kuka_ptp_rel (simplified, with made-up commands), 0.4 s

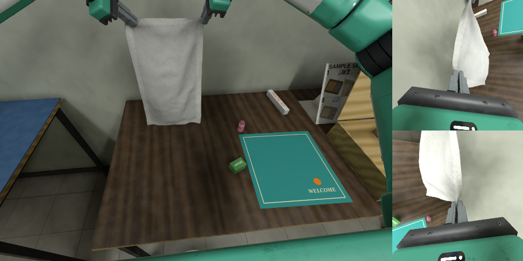R joints 102 28 -75 83 77 -81 -39, 747 -95 505, 56 21 -80, 82 1 57, 4. L joints 103 37 -81 82 96 -63 -52, 754 124 504, 50 -50 -71, -82 1 -58, 3. Torso joints 700. Base. Head -6 49. Camera 135 -7 688, 65 -7 -75, -10 -100 0

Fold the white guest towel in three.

R: PTP_REL {A1 -0.03, A2 0.15, A3 0.04, A4 0.14, A5 0.01, A6 -0.02, A7 -0.02}
R: GRIP(1.7)
L: PTP_REL {A1 0.00, A2 0.00, A3 -0.01, A4 0.12, A5 -0.06, A6 0.02, A7 0.13}
L: GRIP(0.0)
